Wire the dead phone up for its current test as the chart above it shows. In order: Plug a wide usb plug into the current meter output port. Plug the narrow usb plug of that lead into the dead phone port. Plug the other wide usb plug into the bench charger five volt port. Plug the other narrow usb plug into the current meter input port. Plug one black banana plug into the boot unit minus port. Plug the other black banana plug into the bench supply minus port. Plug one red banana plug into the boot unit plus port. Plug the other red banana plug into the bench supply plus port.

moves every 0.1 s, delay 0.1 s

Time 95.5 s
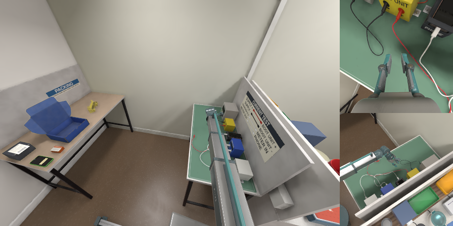C539 R605697449539588525534512407025e579644410

R456500480498477499500
R456500479499477499500
R457500479499477498500
R457500479500477498500
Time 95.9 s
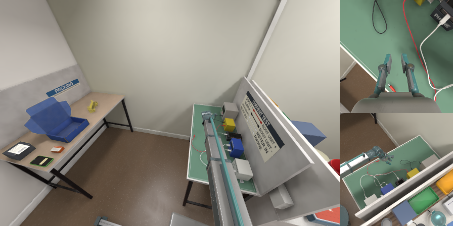C539 R588697441531589534561509421025e566644395

R457500480500477498500
R458502481500477498500
R460506481499478497500
R463512483499478497500
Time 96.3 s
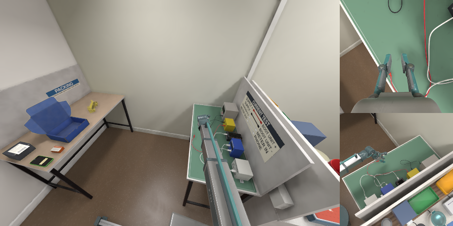C539 R573697434523588541580507440025e557645384

R466518484498478497500
R471523487498479497500
R475525489498480497500
R483520492498486498500
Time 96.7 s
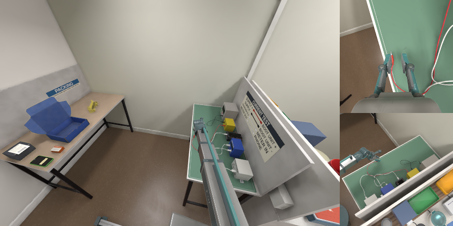C539 R562703429516588545593502463025e552650378

R491512495499491499500
R496506498
hold
hold
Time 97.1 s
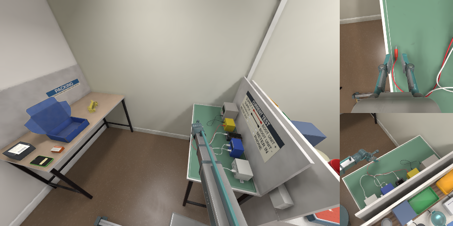C539 R558708427512588545596500473025e551653376

hold
hold
R501509503500502499500
R501518507500504499500
R501523508
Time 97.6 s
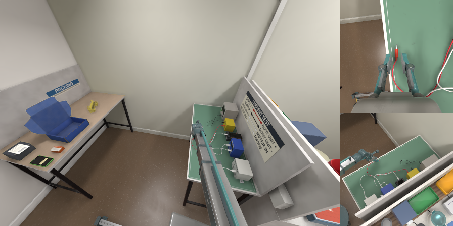C539 R559709427513588545596500472025e551655378

R501521506
R501513502500501500500
hold
hold
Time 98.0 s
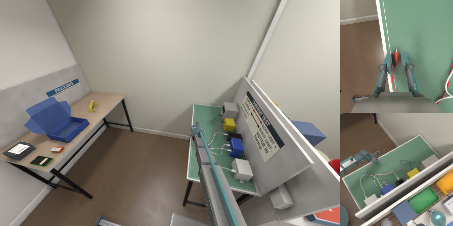C539 R559715429515588545595500469025e550660379

R500500500500500500475
hold
hold
hold
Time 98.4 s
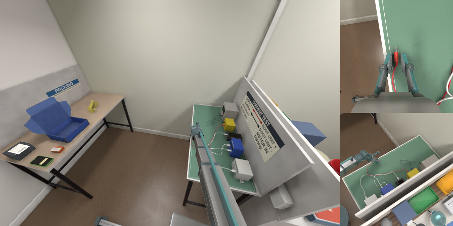C539 R559715429515588545595500469019e550660379

hold
hold
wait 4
R503485503501503501500
R507470507502506501500
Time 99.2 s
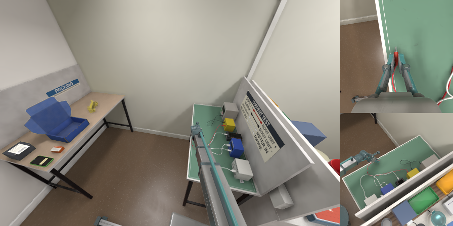C539 R559715429515588545595500469010e550659379

R514461516504512503500
R521463526506516503500
R527473539507520504500
R530483548507521504500
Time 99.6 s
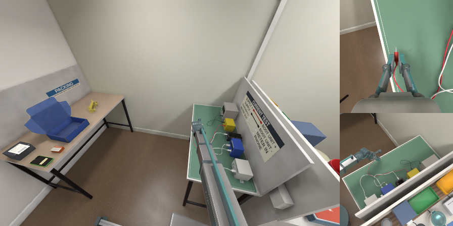C539 R564703435518587547590505456010e553650386

R531491554506521504500
R531495557506521504500
R531497559506521504500
R531498559506521504500
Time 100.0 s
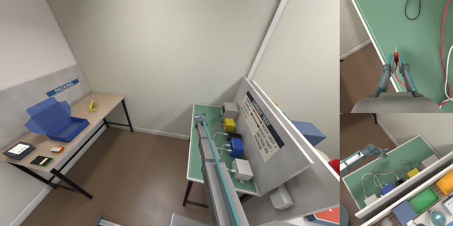C539 R574700454526584547575513436010e559649405

R532498559506520504500
R531497558507520504500
R531497558507519504500
R531497558507519504500
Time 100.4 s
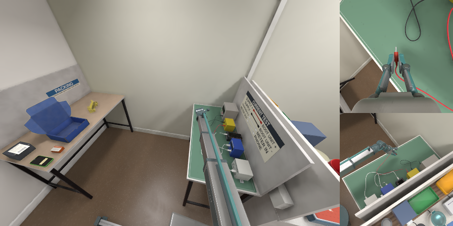C539 R585699474533583546557521421010e565649426

R534498557507520504500
R538499554508521504500
R543500546508521504500
R548502539508521503500
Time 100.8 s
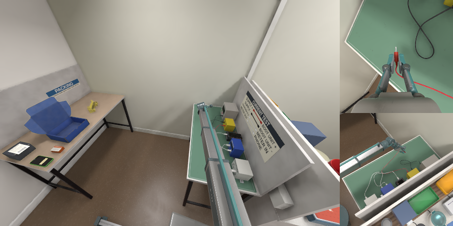C539 R597699493540581544535531412010e573650446

R553503531508521503500
R556505527508522503500
R555507523508522503500
R555510521508522503500
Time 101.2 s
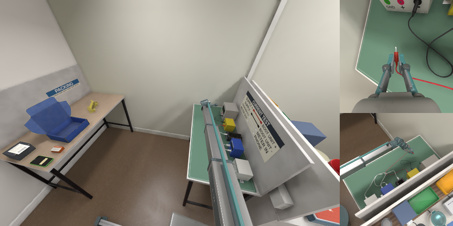C539 R615700505547578540510540409010e586653459

R552515518508522503500
R548518515508521502500
R535515509506515501500
R520509503
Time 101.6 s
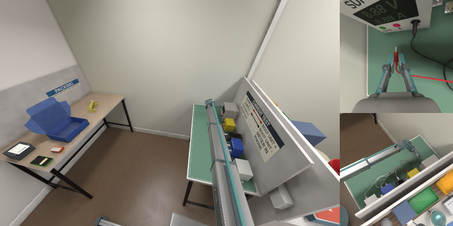C539 R633705511554577534486549414010e598659468

R508502499501502500500
R503500498
R501500500
hold
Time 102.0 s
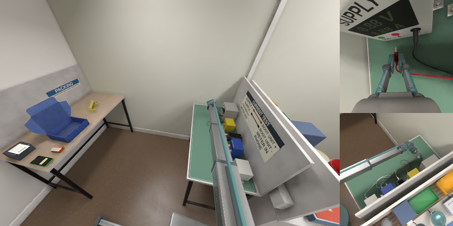C539 R636706511555576534482550415010e599659468

hold
hold
R509500498
R517500497
R522500496
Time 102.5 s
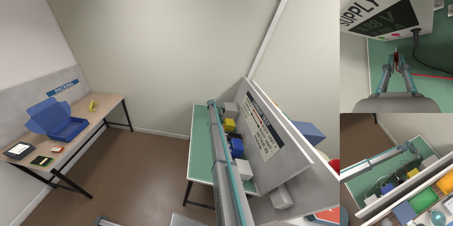C539 R638706511556576533483550415010e602659467

R519501496
R515500497
R512500497
R512500498
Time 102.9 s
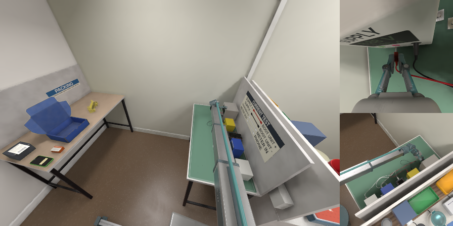C539 R644706509555576533483550415010e607660466

R512500498
R514500497
R515500497
R517500497500501499500
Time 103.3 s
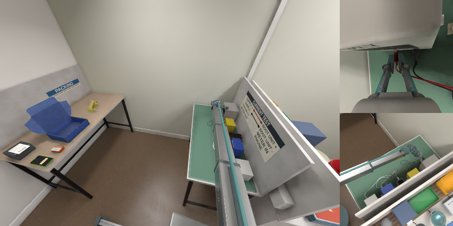C539 R647706509554577534482550415010e610659466

R519500497
R517500497
hold
hold
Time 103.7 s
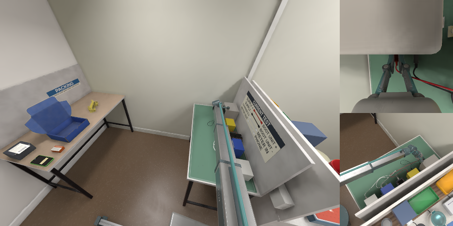C539 R649706508554577534482550415010e612659465

R510500498
R506500499
R501500500
R498500501
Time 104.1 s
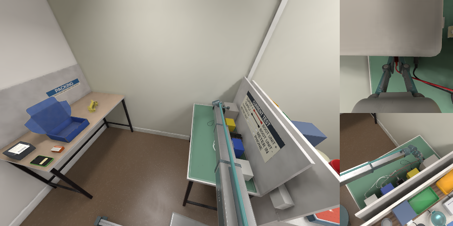C539 R648706509554577534482550415010e611659465

R498500500
hold
hold
R500500500499500499512
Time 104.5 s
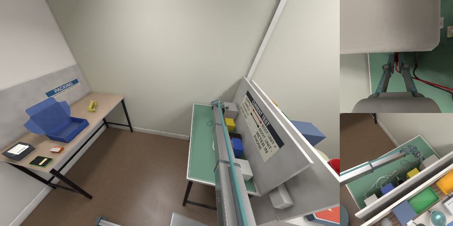C539 R647706509555576534482550415010e609659466

R500500500
hold
R500500500500500500500
hold
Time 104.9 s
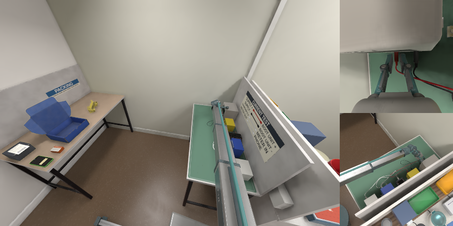C539 R647706509556576533482550415022e609659466

R500500500
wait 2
R491491497
R482483493500500500540
R471475487499500499540
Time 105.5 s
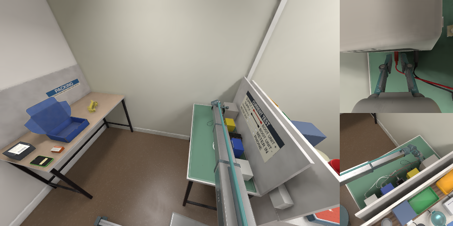C539 R645705508556576533482550415022e606657465

R467475479497500499540
R470480466496501499540
R474486453496501499540
R478491444496501499540
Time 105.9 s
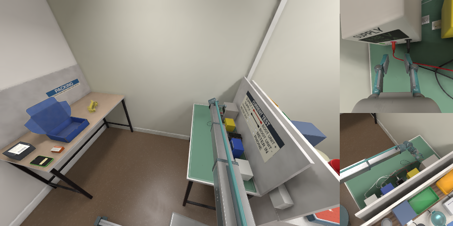C539 R635697500557577531483547414052e596650457

R480493441496501499537
R480493441496501499500
R480492441496502499500
R480492441496502499500
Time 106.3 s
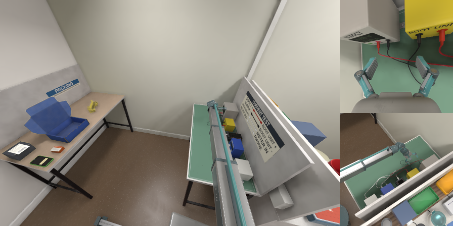C539 R628694480558577527482544412096e589648438

R480492441496502499500
R480492441496501499500
R480492441496501499500
R480492441496501499500
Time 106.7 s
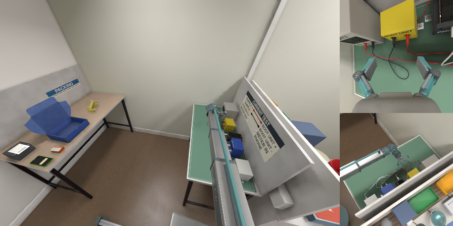C539 R621691460559577522481540410096e582645420

R480492442496501499500
R480492441496501499500
R480492442496501498500
R480492441496501498500
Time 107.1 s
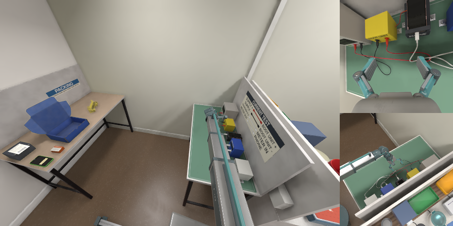C539 R615689442560578519481537409096e577643407

R480492442496501499500
R481492443496501499500
R482493448496501499500
R487495463
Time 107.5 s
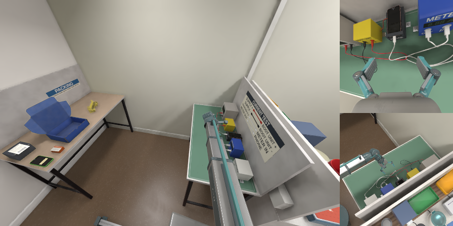C539 R608686419562577514481533407096e568640385

R492497479
R498499492
hold
hold
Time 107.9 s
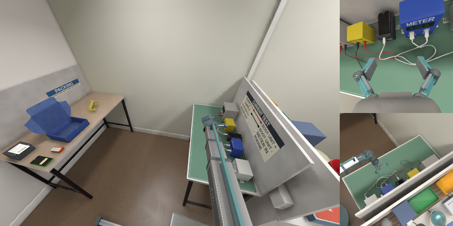C539 R605685412563577513481531407096e566639380

R500500500
hold
hold
hold
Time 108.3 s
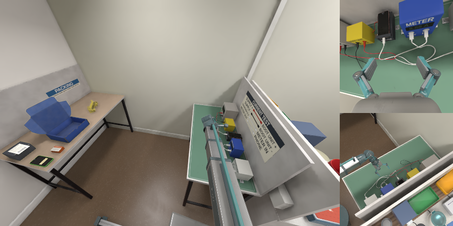C539 R605685412563577513481531407096e566639380

hold
hold
hold
hold
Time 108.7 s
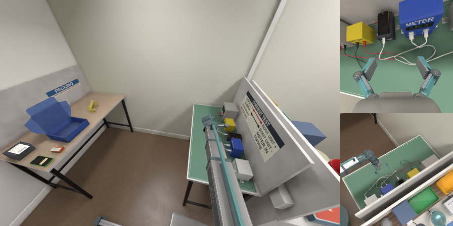C539 R605685412563577513481531407096e566639380

done
